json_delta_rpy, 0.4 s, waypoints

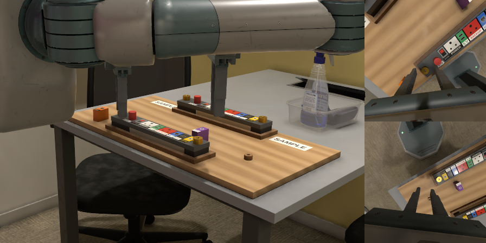R 472 -139 164, 0 0 -100, 52 86 0, 34. L 436 240 75, 0 0 -100, -44 -90 0, 59. Camera -299 -988 497, 59 75 -30, 79 -61 2

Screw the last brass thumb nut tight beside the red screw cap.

{"right": {"position": {"x": 0.0, "y": 0.3, "z": 0.1}}, "left": {"position": {"x": 0.0, "y": 25.2, "z": 48.6}, "rotation": {"roll": 0.0, "pitch": 0.0, "yaw": 0.1}}}
